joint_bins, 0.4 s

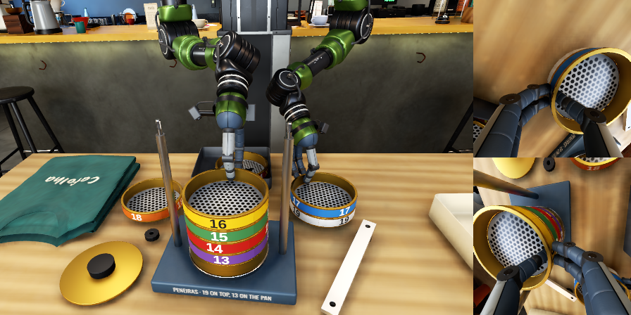R joints -36 -2 99 -37 -55 -134, 505 -2 166, 26 0 -97, -97 0 -26, 0, tips 0 -10 145, 12 7 146, -12 7 146. L joints -38 -25 101 -55 -66 -90, 336 160 54, 18 11 -98, 82 53 21, 1, tips 0 9 146, 12 -9 147, -12 -9 147. Torso joints 791. Base. Camera 1022 82 485, -87 -12 -48, -12 99 -3

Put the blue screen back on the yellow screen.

128 128 128 128 128 128 32 128 120 129 128 136 128 128 136 128 128 128 128 128 128 128 0 128 100 109 128 147 116 128 147 116 128 128 128 128
